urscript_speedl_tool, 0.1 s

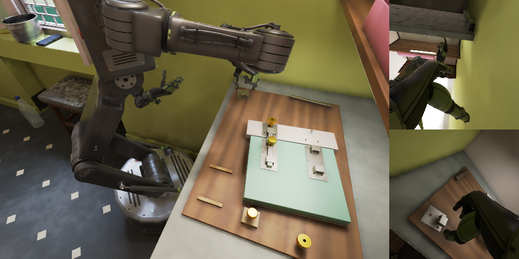R 192 480 707, -1 99 -11, 99 0 -17, 33, tips 15 14 124, 15 80 125, 6 43 74, -10 40 66, -21 39 59. L -131 547 920, 47 -73 50, -76 -3 65, 96, tips 15 12 123, 21 -106 124, 4 -106 125, -13 -107 122, -28 -104 102. Base. Camera 1344, -2 72 70, 100 3 0

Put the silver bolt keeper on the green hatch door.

speedl(in_tool([0.035, -0.001, 0.046, 0.02, 0.09, -0.09]), a=5) # right
rq_move(188) # right
set_thumb([0.000, 0.031, 0.000]) # right
set_index([0.000, -0.026, 0.000]) # right
set_middle([0.000, 0.000, 0.000]) # right
set_ring([0.000, 0.000, 0.000]) # right
set_little([0.000, 0.000, 0.000]) # right
speedl(in_tool([0.000, 0.000, 0.000, 0.00, 0.00, 0.00]), a=5) # left
rq_move(0) # left
set_thumb([0.000, 0.000, 0.000]) # left
set_index([0.000, 0.000, 0.000]) # left
set_middle([0.000, 0.000, 0.000]) # left
set_ring([0.000, 0.000, 0.000]) # left
set_little([0.000, 0.000, 0.000]) # left
set_base([0.000, 0.000, 0.00])
